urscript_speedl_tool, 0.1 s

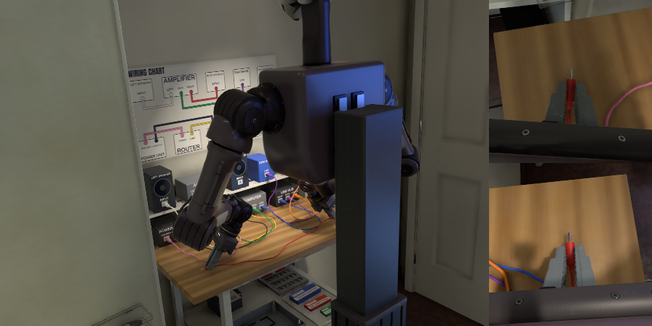R 305 683 1534, 47 82 32, 56 0 -83, 10. L -165 686 1209, -54 83 -17, -31 0 95, 10. Base. Camera 1565, -2 27 96, 100 7 0

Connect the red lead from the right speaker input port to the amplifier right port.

speedl(in_tool([-0.029, -0.064, -0.139, 0.41, -0.01, -0.41]), a=5) # right
rq_move(254) # right
speedl(in_tool([0.005, 0.067, -0.119, -0.32, 0.01, 0.31]), a=5) # left
rq_move(255) # left
set_base([0.000, 0.000, 0.00])
